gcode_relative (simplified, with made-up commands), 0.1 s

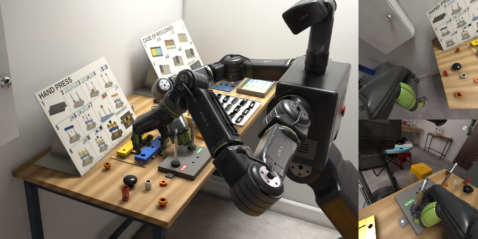R 403 15 38, -35 -23 -91, -52 85 -1, 12, tips 14 28 124, 16 66 126, 7 44 69, -10 40 61, -21 39 55. L 343 420 231, 0 -1 -100, -94 -34 0, 26, tips 15 -18 124, 15 -75 125, 6 -43 74, -10 -40 66, -22 -39 60. Base. Camera -176 1340 828, 39 -81 -43, -90 -44 2

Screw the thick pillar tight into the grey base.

T1 G91 G1 X0.4 Y-0.6 Z0.0 A0.1 B0.1 C-6.5 S0.0
T1 M100 (middle) 0.0 0.1 -1.2
T1 M100 (ring) 0.1 -0.1 -1.0
T1 M100 (little) -0.6 0.1 -1.3
T2 G91 G1 X0.0 Y0.0 Z0.0 A0.0 B0.0 C0.0 S26.0
